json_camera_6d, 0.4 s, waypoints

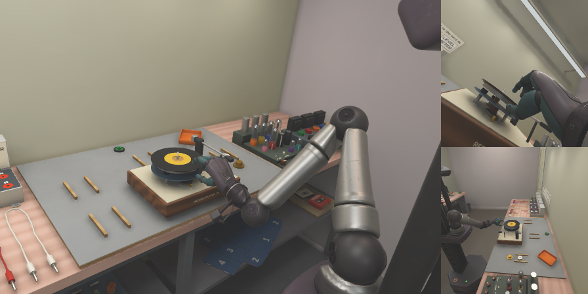R -72 70 1025, -62 -2 78, -23 -95 -21, 18, tips 15 24 124, 15 70 125, 6 43 74, -10 40 66, -21 39 60. Base. Camera 637, 11 -91 -41
{"arm": {"position": [-0.072, 0.070, 1.025], "rotation": [-0.748, 0.308, -0.587, -0.231, -0.951, -0.205], "gripper": 0.018, "thumb": [0.015, 0.024, 0.124], "index": [0.015, 0.070, 0.125], "middle": [0.006, 0.043, 0.074], "ring": [-0.010, 0.040, 0.066], "little": [-0.021, 0.039, 0.060]}, "base": [0.000, 0.000, 0.000]}

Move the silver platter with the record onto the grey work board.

{"arm": {"position": [-0.091, 0.062, 1.047], "rotation": [-0.748, 0.310, -0.586, -0.239, -0.951, -0.199], "gripper": 0.018, "thumb": [0.015, 0.024, 0.124], "index": [0.015, 0.070, 0.125], "middle": [0.006, 0.044, 0.074], "ring": [-0.010, 0.040, 0.066], "little": [-0.021, 0.039, 0.060]}, "base": [0.000, 0.000, 0.000]}
